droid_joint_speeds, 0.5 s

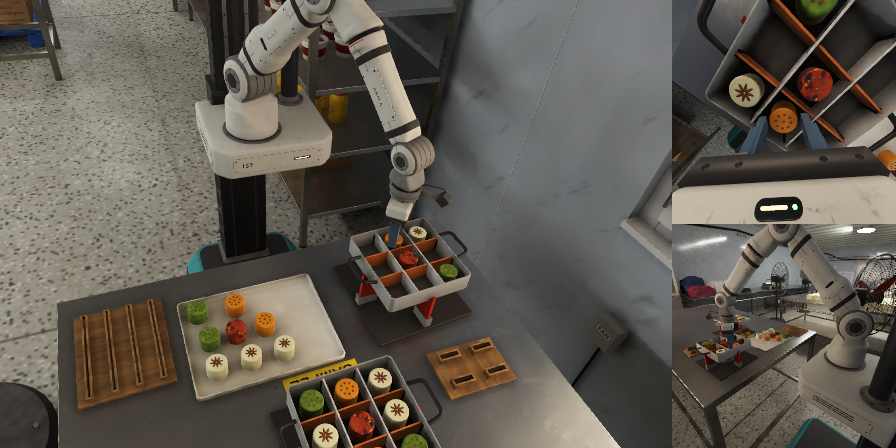R joints -23 37 102 1 41 -26, 559 213 130, 0 1 -100, 75 -66 -1, 46. Torso joints 539. Base. Camera 1299 -291 933, -67 32 -67, 36 93 8

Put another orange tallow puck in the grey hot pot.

[0.39, -0.13, 0.02, 0.00, 0.11, -0.40, 0.47, 0.000, 0.000, 0.000, 0.000]
